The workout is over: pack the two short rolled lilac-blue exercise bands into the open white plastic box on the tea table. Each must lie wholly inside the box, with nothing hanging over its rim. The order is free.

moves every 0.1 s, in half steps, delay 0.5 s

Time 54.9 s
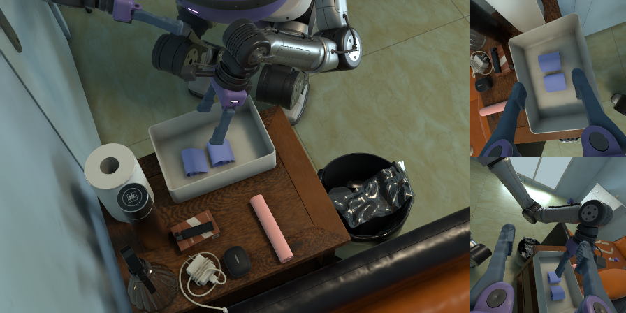C561 R457722449595531494502476403100e366749507 L465762406459588476468510594076e534768455

hold
hold
hold
hold
hold
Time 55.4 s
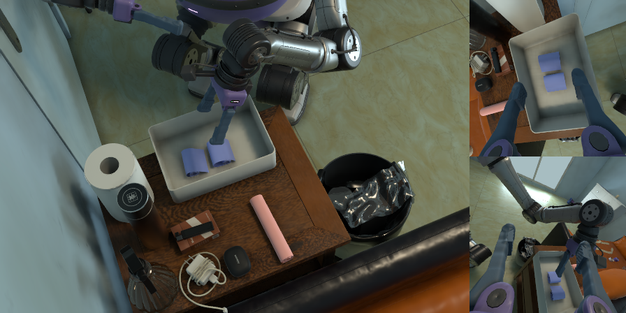C561 R457722449595531494502476403100e366748507 L465762406459588477468510594076e534768455

hold
hold
hold
hold
hold
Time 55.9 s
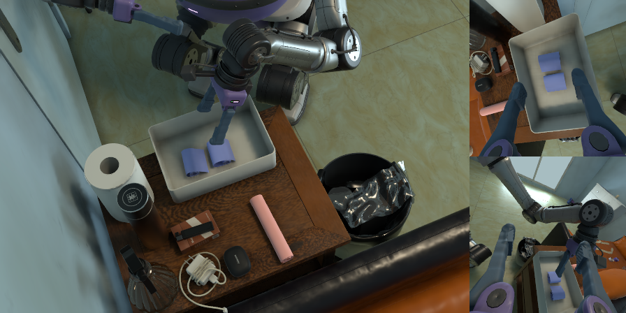C561 R457722449595531494502476403100e366748507 L465762406459588477468510594076e534768455

done
